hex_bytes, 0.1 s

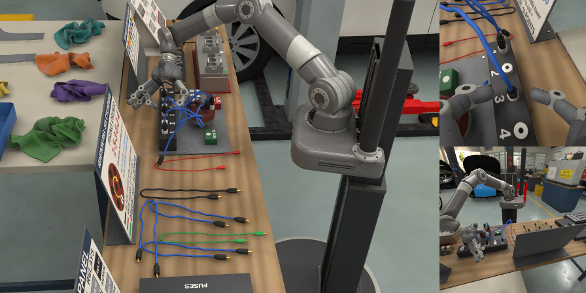R -172 1073 1678, -4 68 -73, -98 12 16, 53, tips 0 -40 159, 30 124 157, 0 36 161, -30 123 159. Base. Camera 1171, 2 60 80, 100 -3 0

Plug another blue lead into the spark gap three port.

8197FC7CA800800800AAA800800800800800800800800800800800800800800800
